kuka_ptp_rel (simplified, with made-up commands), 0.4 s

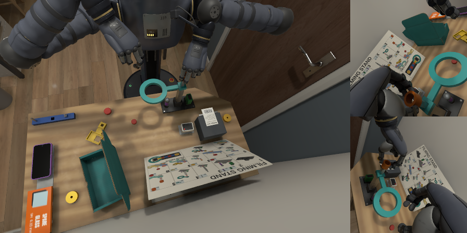R joints 97 48 -43 127 102 -101 42, 360 -141 333, 0 -1 -100, 76 65 -1, 33, tips 15 23 124, 24 71 125, 7 71 126, -10 40 66, -22 39 59. L joints 112 40 -78 128 86 -82 63, 408 51 265, 2 0 -100, -88 48 -1, 21, tips 15 -26 124, 23 -64 126, 6 -61 125, -10 -43 56, -22 -42 51. Torso joints 576. Base. Camera 750 -140 784, -33 20 -92, 24 96 12

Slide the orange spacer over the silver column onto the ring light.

R: GRIP(32.8)
L: PTP_REL {A1 -0.95, A2 0.11, A3 -0.61, A4 0.96, A5 -1.42, A6 0.46, A7 0.75}
L: GRIP(6.6)
